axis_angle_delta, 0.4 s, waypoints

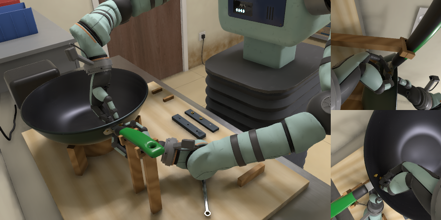R 580 -17 1017, 2 89 -46, 24 -45 -86, 0, tips 9 37 103, 18 44 104, 3 48 104. L 578 -4 1004, 12 -74 66, -86 26 45, 0, tips 15 -29 90, 19 -46 92, 5 -37 55. Base. Camera 831 484 1397, -52 -65 -56, -75 66 -7

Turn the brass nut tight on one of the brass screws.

right position: 0.0 0.3 -0.1; rotation: -0.97 -0.05 -0.24 0.1; thumb: 0.2 0.1 -0.1; index: 0.0 0.0 0.0
left position: 0.2 0.1 0.2; rotation: -0.14 0.94 -0.30 29.2; gripper: 0.7; thumb: 0.0 0.4 0.0; index: -0.1 -0.9 0.0; middle: 0.0 0.0 0.2
base: 0.0 0.0 0.0
